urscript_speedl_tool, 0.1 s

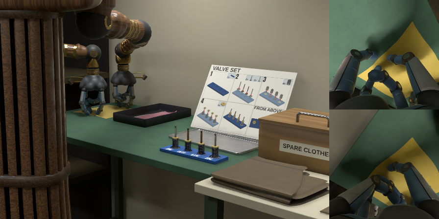R -209 517 2686, 0 100 0, -66 0 -75, 0, tips 0 35 115, 25 0 179, 0 -7 139, -25 0 179. L -344 518 2530, 0 100 0, -75 0 66, 31, tips 0 25 179, 37 0 179, 0 -25 179, 26 0 114. Base. Camera 1377, 0 20 98, 100 0 0

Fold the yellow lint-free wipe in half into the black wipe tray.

speedl(in_tool([0.000, 0.000, 0.000, 0.00, 0.00, 0.00]), a=5) # right
rq_move(255) # right
set_thumb([0.000, -0.005, -0.016]) # right
set_index([0.000, 0.000, 0.000]) # right
set_middle([0.000, 0.000, 0.000]) # right
set_ring([0.000, 0.000, 0.000]) # right
speedl(in_tool([0.009, 0.001, -0.011, 0.00, 0.00, 0.00]), a=5) # left
rq_move(215) # left
set_thumb([0.000, 0.000, 0.000]) # left
set_index([0.000, 0.000, 0.000]) # left
set_middle([0.000, 0.000, 0.000]) # left
set_ring([0.000, 0.000, 0.000]) # left
set_base([0.000, 0.000, 0.00])
